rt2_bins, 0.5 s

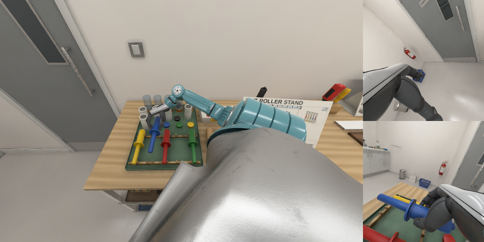R 420 -358 130, -14 48 -87, 87 48 13, 30, tips 15 25 124, 21 69 125, 4 69 125. L 458 334 529, 0 0 -100, -100 0 0, 96, tips 15 12 123, 21 -106 124, 4 -106 125. Base. Head -58 46. Camera 78 -69 618, 37 -59 -72, -85 -53 0

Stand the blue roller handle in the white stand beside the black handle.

0 128 128 128 128 128 128 216 128 128 128 128 128 128 128 128 128 128 128 128 128 128 128 0 128 128 128 128 128 128 128 128 128 145 142 116 128 128
